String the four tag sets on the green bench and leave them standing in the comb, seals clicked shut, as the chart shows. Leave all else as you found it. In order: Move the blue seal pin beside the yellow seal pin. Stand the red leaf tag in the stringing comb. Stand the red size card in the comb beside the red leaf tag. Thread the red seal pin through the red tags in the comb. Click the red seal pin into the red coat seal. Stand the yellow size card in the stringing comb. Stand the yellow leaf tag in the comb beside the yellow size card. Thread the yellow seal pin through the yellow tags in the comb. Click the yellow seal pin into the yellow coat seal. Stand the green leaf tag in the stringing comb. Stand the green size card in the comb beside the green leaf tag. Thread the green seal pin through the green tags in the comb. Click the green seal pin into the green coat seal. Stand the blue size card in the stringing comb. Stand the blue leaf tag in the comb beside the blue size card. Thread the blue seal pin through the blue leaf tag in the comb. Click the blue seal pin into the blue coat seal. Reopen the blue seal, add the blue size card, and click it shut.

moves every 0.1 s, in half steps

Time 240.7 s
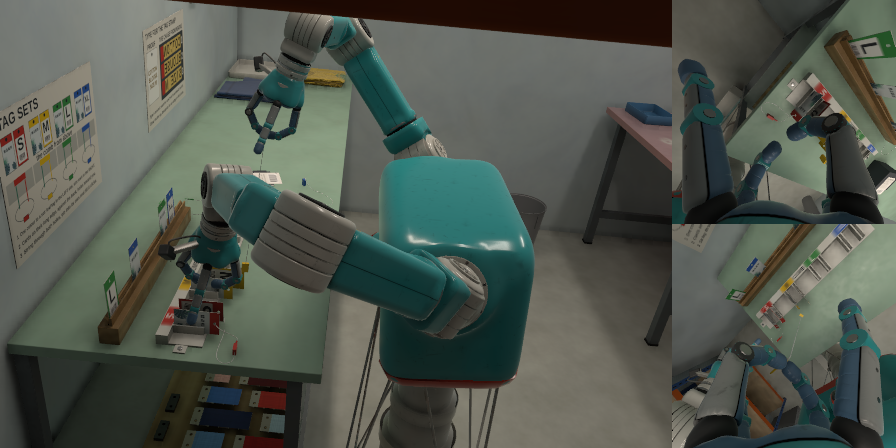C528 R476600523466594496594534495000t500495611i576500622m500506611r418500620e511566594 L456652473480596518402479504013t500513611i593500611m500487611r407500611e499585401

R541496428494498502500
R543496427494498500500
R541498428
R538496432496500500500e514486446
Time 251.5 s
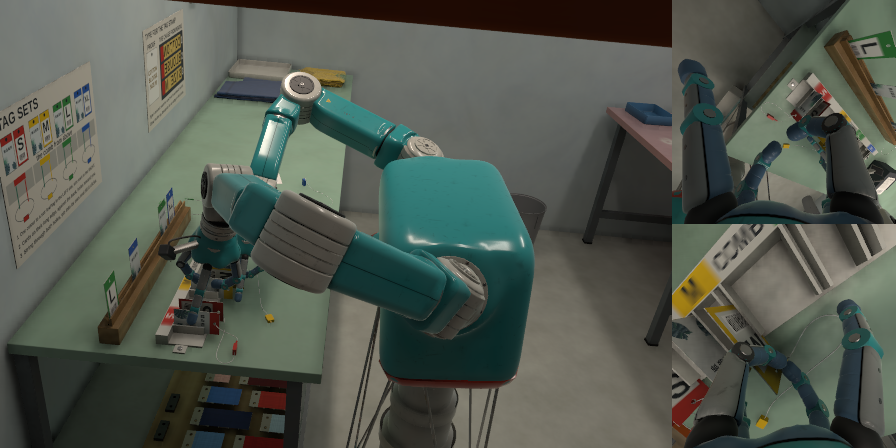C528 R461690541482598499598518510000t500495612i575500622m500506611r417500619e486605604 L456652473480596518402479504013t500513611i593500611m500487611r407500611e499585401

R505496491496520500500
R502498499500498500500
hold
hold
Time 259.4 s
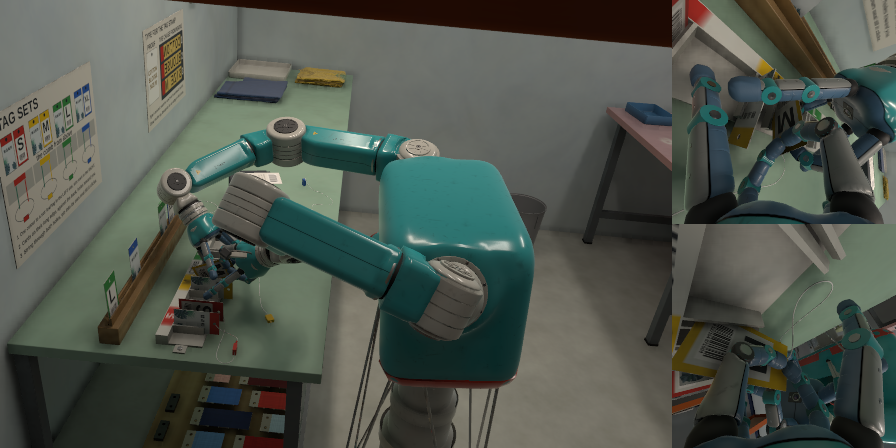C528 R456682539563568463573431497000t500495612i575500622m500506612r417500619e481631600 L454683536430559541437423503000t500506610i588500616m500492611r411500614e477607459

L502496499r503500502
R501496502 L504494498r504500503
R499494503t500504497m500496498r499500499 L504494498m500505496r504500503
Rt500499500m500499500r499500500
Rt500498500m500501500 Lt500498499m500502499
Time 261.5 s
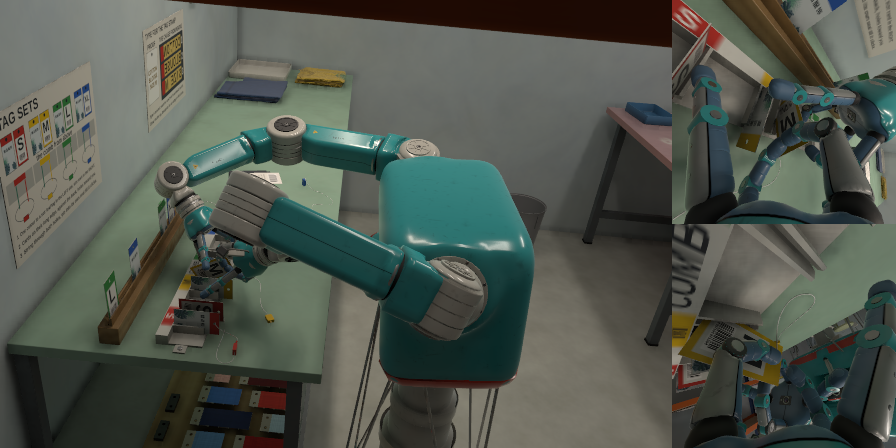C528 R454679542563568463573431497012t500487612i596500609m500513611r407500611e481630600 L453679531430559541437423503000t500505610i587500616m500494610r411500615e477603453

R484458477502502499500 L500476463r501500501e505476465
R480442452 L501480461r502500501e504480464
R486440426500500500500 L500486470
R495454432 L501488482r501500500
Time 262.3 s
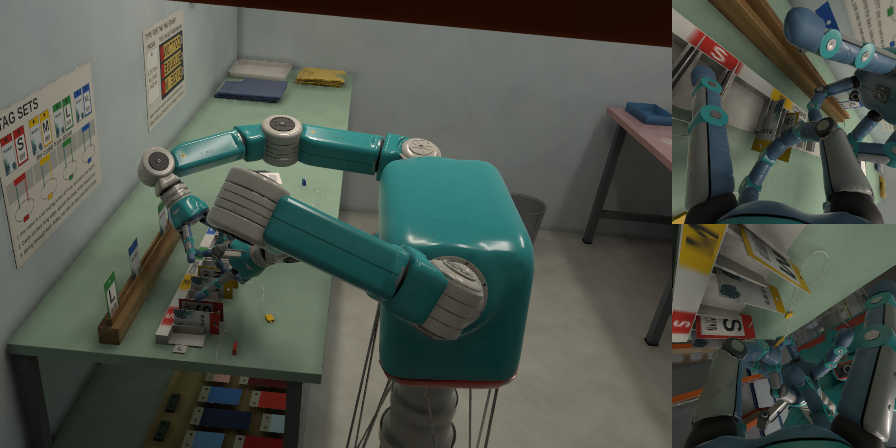C528 R450666528563568463572431496012t500487612i596500609m500513611r407500611e478625586 L453674522430559541436423503000t500505610i587500616m500494610r416500617e478598444

R502498499
hold
R507508497
R514520492
R516526491
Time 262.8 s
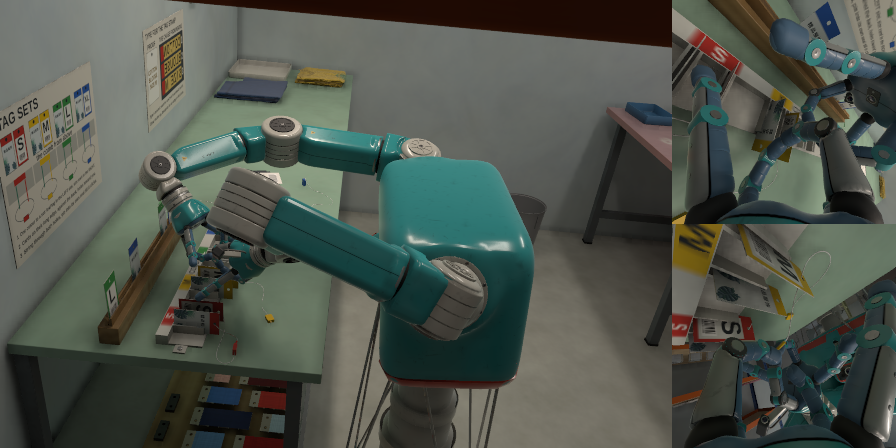C528 R451669527563568463572431496012t500487612i596500609m500513611r407500611e478626586 L453674522430559541437423503000t500505610i587500616m500494610r416500617e478598444

R516526491
R514520492
R513512495
R507504497
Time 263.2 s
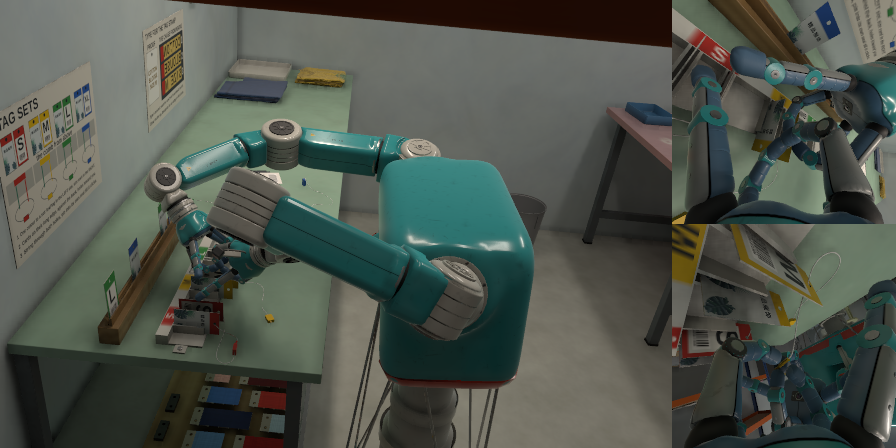C528 R454674525563568463572431496012t500487612i596500609m500513611r407500611e478628588 L453674522430559541436423503000t500505610i587500616m500494610r416500617e478598445

R504500498
hold
Rt500506499m500495500
hold
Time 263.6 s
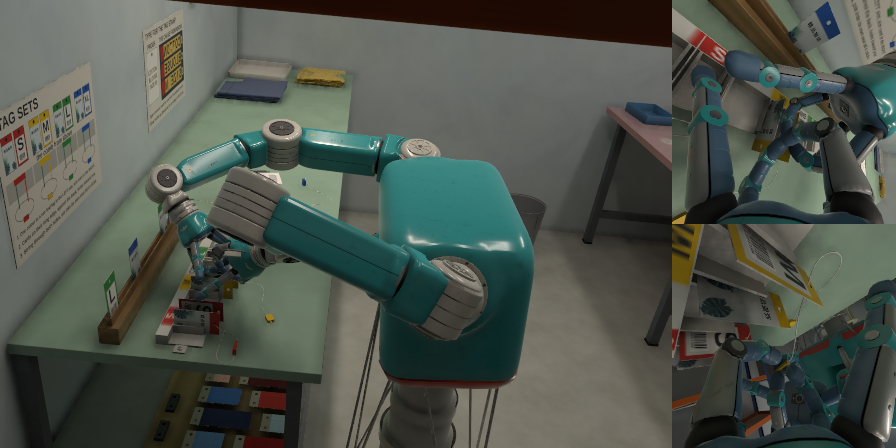C528 R455674525563568463572431496010t500488612i596500609m500512611r407500611e478628588 L453674522430559541436423503000t500505610i587500616m500494610r416500617e478598445

hold
Rt500505500m500495500
Rt500505500m500495500
Rt500500499m500498499
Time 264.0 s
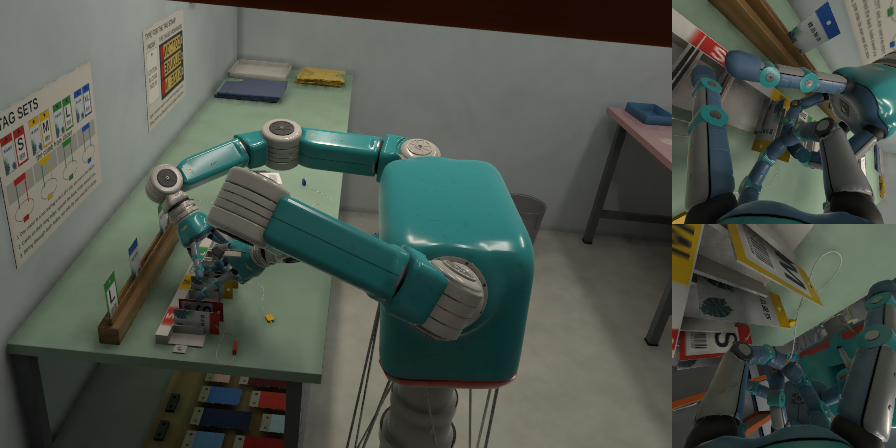C528 R455674525563568463572431496000t500494612i596500609m500508612r407500611e478628588 L453674522430559541436423503000t500505610i587500616m500494610r416500617e478598445

Rt500503496i498500502m500492493r498500499
Rt500507492i496500503m500487487r501500501
Rt500509492i495500504m500486487r504500503
Ri495500504m500488490r506500504 Lt500498499m500503498
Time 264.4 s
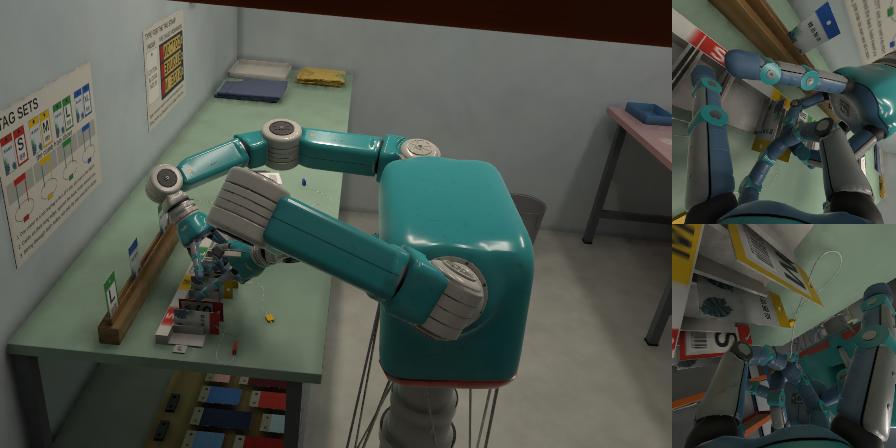C528 R454674525563568463572431496000t500494610i593500611m500506610r407500612e478628588 L453674522430559541436423503000t500505610i587500616m500494610r416500617e478598445

Rt500509493i495500504m500487490r505500504 Lm500504498r501500501
R499494503i495500504r506500504 Lt500497498i501500500m500505497r502500502
Ri494500504r506500504 Li499500500m500505497r504500502
R502498499i494500504m500487489r505500503 Lt500496497i498500501m500506496r506500503
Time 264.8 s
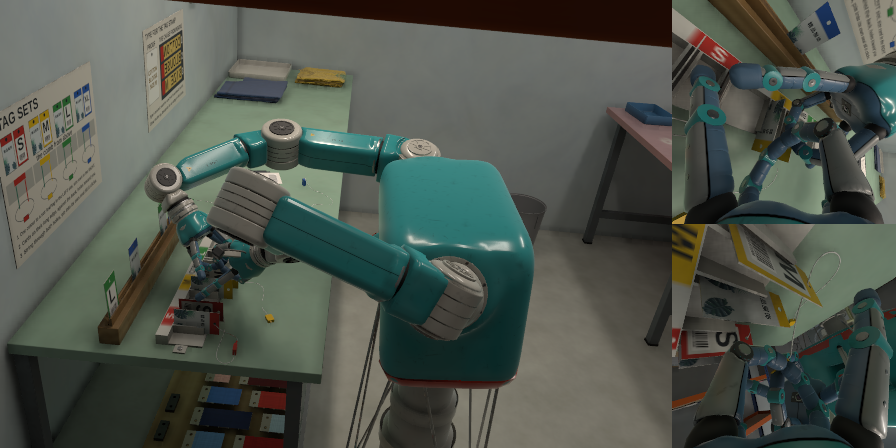C528 R454674525563568463572431496000t500494610i588500615m500506610r413500616e478628588 L453674522430559541436423503000t500505610i587500616m500495610r417500618e478598445

R506500498i494500503r505500503 Lt500495497i496500502m500507496
R506502498i494500503r504500502 Lt500496497i494500503m500506496r505500502
R504500498i494500503r504500502 Lt500499499i494500503m500502499r503500501
R504500498 Li497500502m500501499r497500499
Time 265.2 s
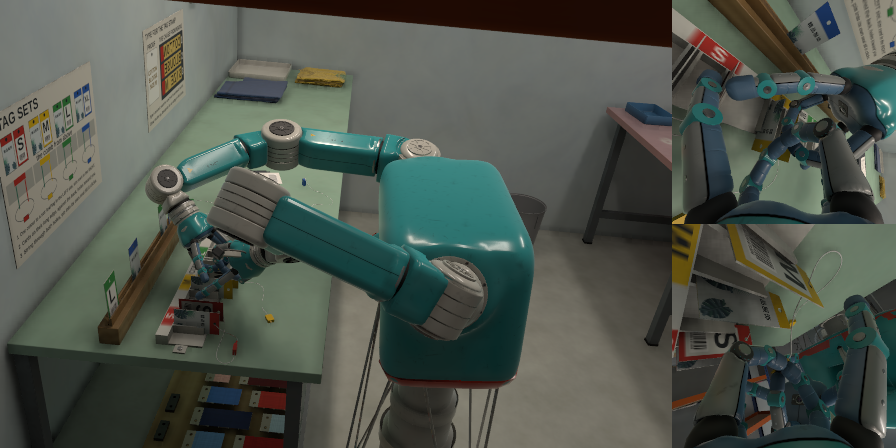C528 R455674525563568463572431496000t500494610i580500619m500506610r420500620e478628588 L453674522430559541436423503000t500505610i581500619m500495610r424500621e478598445

Ri496500502r503500501 Lt500500499i501500499r494500497
Lt500499499i504500498r493500497
Ri497500501r503500501 Lr494500497
Rt500508494i498500501m500488491r502500501 Li504500498m500501499
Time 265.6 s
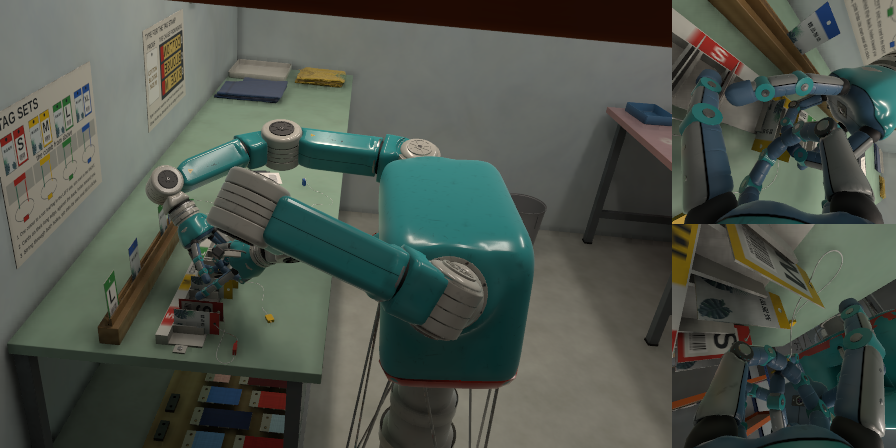C528 R455675525563568463572431496000t500494610i576500621m500506610r423500621e478628588 L453674522430559541436423503000t500505610i584500617m500495610r416500617e478598445

Rt500507494m500490492 Lt500502500i505500497m500498500r495500496
Rt500506495m500491493 Lt500506501i509500493m500494501r491500494
Lt500508501i510500492m500492501r489500492
Rt500505496m500492494 Lr492500494
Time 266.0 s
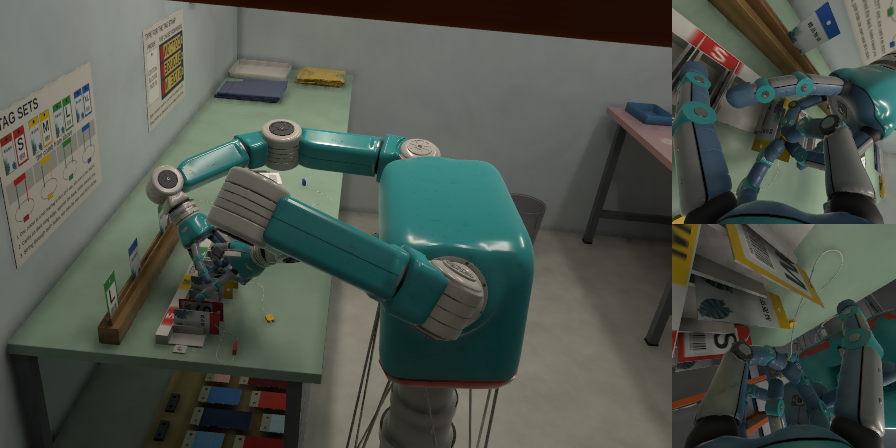C528 R455675525563568463572431496000t500495610i575500622m500506610r424500622e478628588 L453674522430559541436423503009t500512611i593500611m500489611r406500610e478598445

Lt500502500i505500496m500497501
Rm500493495 L501496497r499500499
L505492491
L509490485
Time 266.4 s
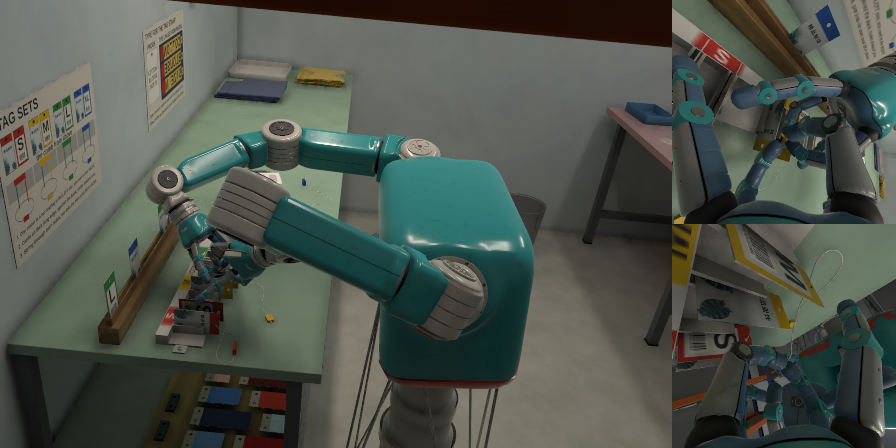C528 R455675525563568463572431496000t500494610i575500622m500506610r424500622e478628588 L454674521430559541436423503012t500513611i597500608m500487612r405500610e478598444

L513488484
L511486480499500498500t500506500m500494500r498500498
L508476468495498487500e517464469
L508466453492496475500e532442452
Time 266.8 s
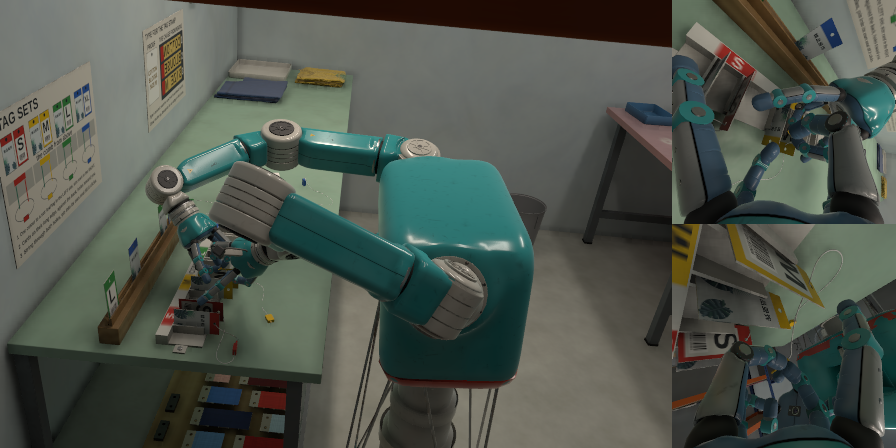C528 R455675525563568463572431496000t500494610i575500622m500506610r424500622e478628588 L455670515434564539431427504021t500517611i597500608m500483611r405500610e480594439

L508456436489496468500e546430435
R504498500502498504500 L505452424486496461500e559428429
R509500505506496515500 L501450421487494458500e557444430
R516504513511496526500 L499450425487492458500e540480425
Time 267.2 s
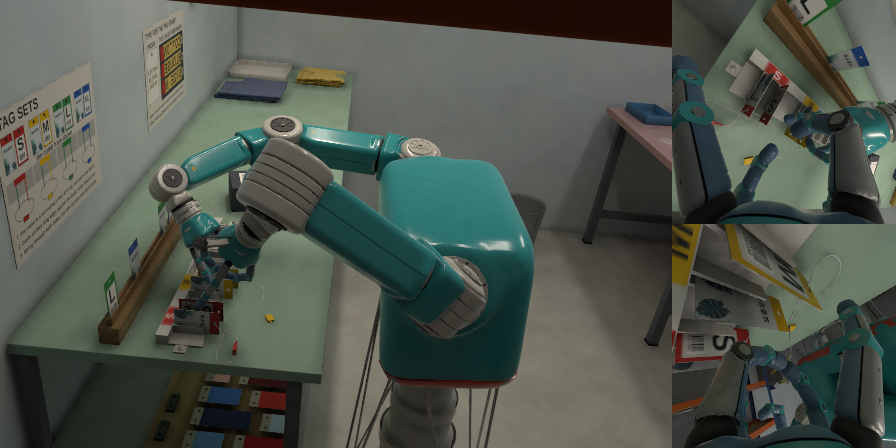C528 R456675526558574466577437496000t500494610i575500622m500506610r424500622e479627590 L456660498454584529413450506024t500518611i597500608m500481612r405500610e492579423

R522506517516496537500 L499452425485492459500e525502431
R526510520520494542500 L500458428485494459500
R528512521521492543500 L502466443488496466500
R527516519521494543500e518442523 L503478462493496477500
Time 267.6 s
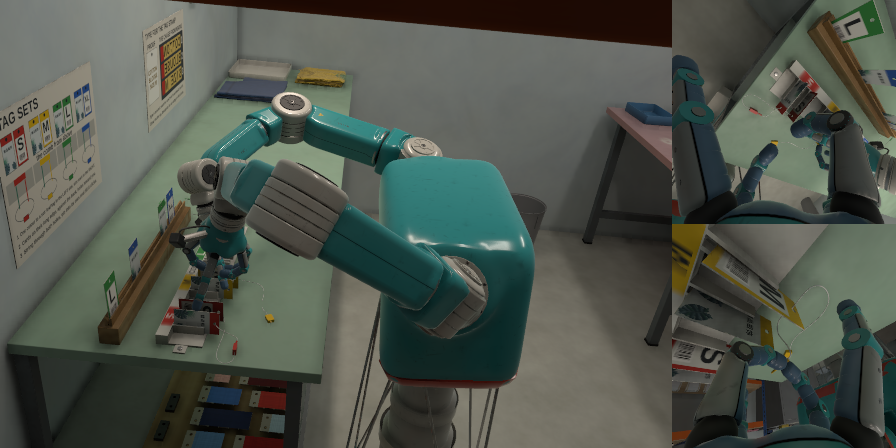C528 R461679530533592480593465492000t500495610i575500622m500506610r424500622e482616599 L456653484478595520403476505024t500518611i597500608m500481612r405500610e496581410

R523520514521494543500e517442508 L501488482495498489500
R518522512521494543500 L502494495
R511522511519494540500
R501522508517494536500
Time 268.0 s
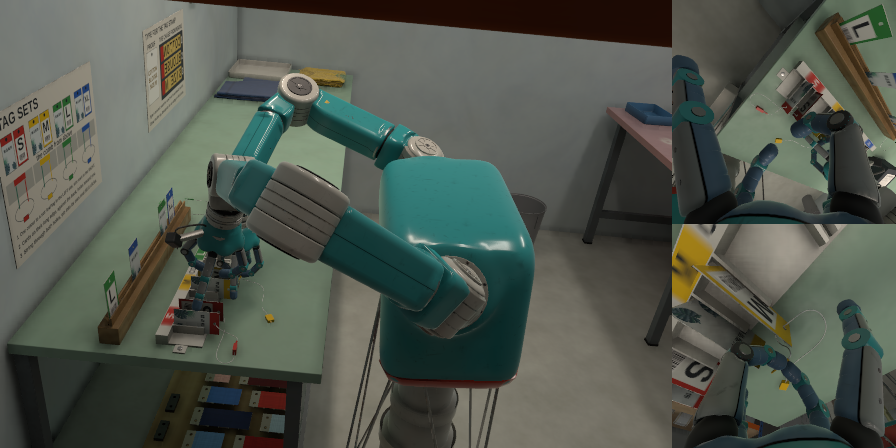C528 R463685533503600495600497494000t500494610i575500622m500506610r424500622e485605599 L457652482480596518402479505024t500518611i597500608m500481612r405500610e496581409

R494522507516496532500
R490520507512498528500
R487514505509498520500
R490508502505500513500
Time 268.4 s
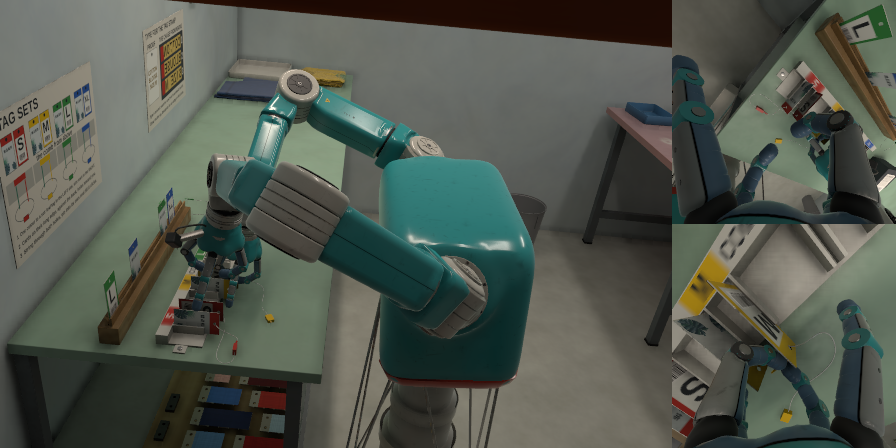C528 R460689535485599503599516496000t500494610i575500622m500506610r424500622e485601594 L457652482480596518402479505024t500518611i597500608m500481612r405500610e496581410

R496502500503500507500
R500498500
hold
hold
R500498500t500506494i501500500m500491493
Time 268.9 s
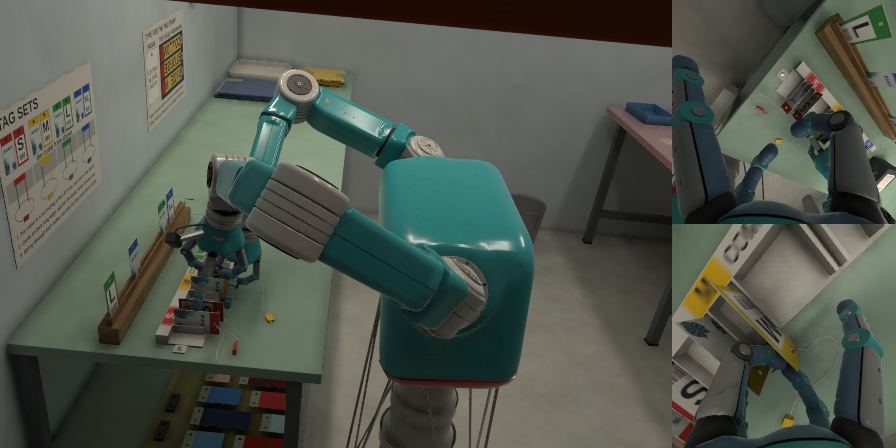C528 R459690535482598504598518496000t500494610i575500622m500506610r424500622e485601593 L456652482480596518402479505024t500518611i597500608m500481612r405500610e496581410

R496496500t500509492m500487490r499500500
R493496499
R493496499r501500500
R493496499i499500500m500487489r501500500
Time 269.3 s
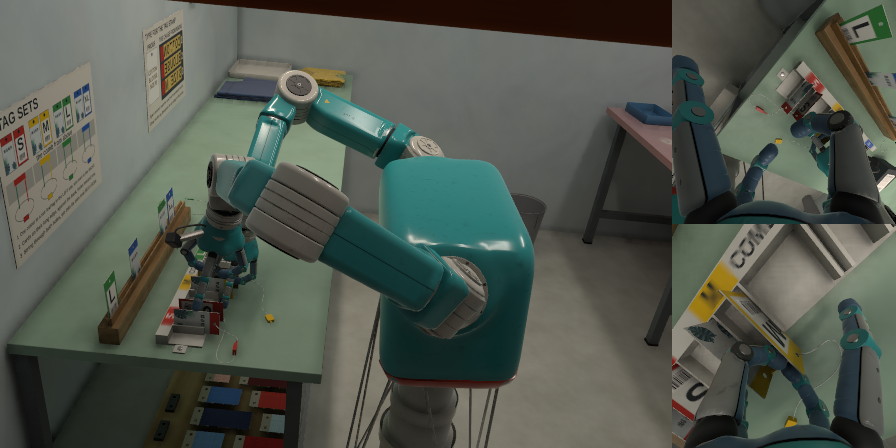C528 R458690534482598504598518496000t500495610i576500622m500506610r424500622e484601593 L456652482480596518402479505024t500518611i597500608m500481612r405500610e496581410

R496498495
R501498491
R502498488
R502498488
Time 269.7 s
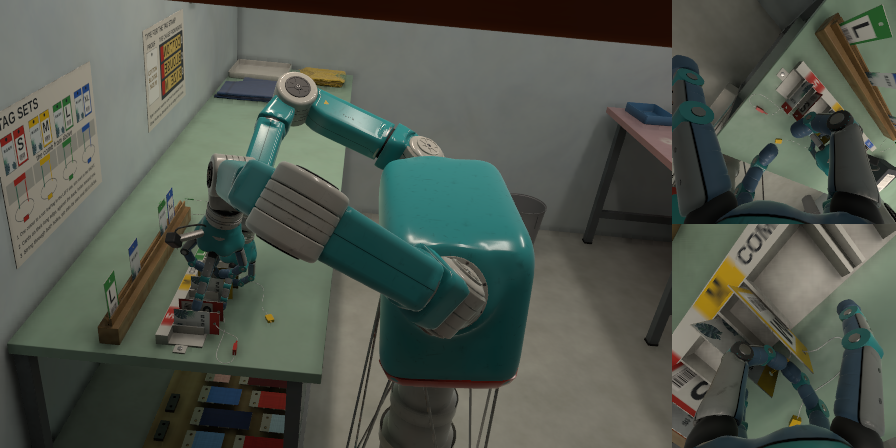C528 R457690532482598504598518496000t500495610i575500622m500506610r425500622e484602591 L456652482480596518402479505024t500518611i597500608m500481612r405500610e496581410

R502498490
R501498491
R501498493
R502498495
